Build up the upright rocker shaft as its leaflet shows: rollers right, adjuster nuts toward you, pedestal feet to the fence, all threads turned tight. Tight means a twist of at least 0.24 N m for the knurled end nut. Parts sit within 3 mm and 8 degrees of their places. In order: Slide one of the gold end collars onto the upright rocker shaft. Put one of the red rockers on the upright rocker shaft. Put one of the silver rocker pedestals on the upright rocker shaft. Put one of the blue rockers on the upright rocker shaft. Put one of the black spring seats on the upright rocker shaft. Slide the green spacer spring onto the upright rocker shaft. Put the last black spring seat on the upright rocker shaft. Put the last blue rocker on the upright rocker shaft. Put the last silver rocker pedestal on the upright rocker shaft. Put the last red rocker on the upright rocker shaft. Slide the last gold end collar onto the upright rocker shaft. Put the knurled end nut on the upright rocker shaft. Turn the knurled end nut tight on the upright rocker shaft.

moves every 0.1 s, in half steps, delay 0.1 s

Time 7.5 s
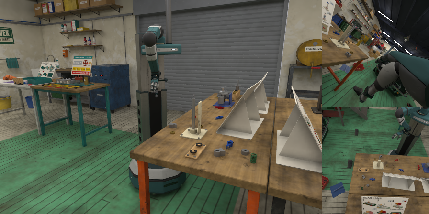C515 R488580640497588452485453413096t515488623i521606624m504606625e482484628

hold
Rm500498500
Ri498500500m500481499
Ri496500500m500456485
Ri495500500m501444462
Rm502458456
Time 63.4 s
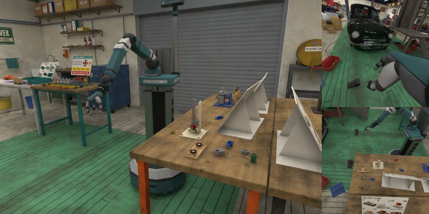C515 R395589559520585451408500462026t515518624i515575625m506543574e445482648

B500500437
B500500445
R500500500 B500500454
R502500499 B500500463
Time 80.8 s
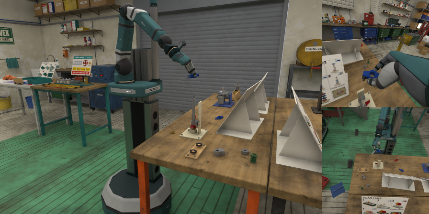C515 R543533531552585510519500402012t515528624i515564625m507545562e453444605

B466501477
B477501485
R498500500 B488501492
hold
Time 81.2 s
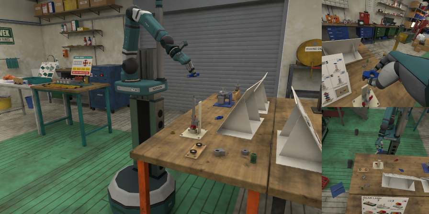C515 R544533537552585506512500401012t515528624i515564625m507545562e459444617

hold
hold
R502498500
hold
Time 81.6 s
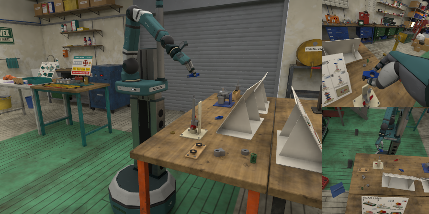C515 R544533537553585507512500401012t515528624i515564625m507545562e460444618

hold
R486524497500500502500 B500500500
R472550495499502506500
R460572494498502508500
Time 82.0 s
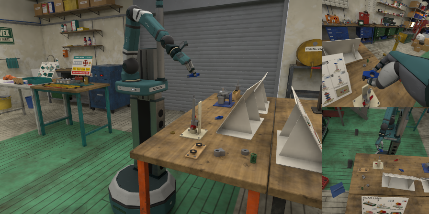C515 R544534537552585506512500401012t515528624i515564625m507545562e460444618

R456578493498502508500
R462566495500502506500
R472546495501502504500
R482528498
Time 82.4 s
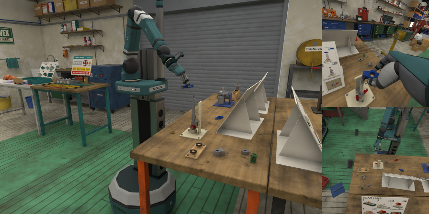C515 R536549536548588505511500401012t515528624i515564625m507545562e463445613

R490514500500500502500
R494506499
hold
hold
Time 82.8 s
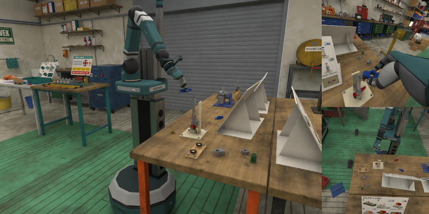C515 R533553536547588505511500401012t515528624i515564625m507545562e464446611

hold
hold
R524500504500496500500
R546502505500492500500
R556508508500490500500
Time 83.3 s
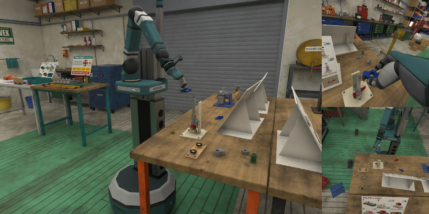C515 R535553536547588506512500401012t515528624i515564625m507545562e465446610

R548512508500490500500
R530520505
R512526503
R501530502
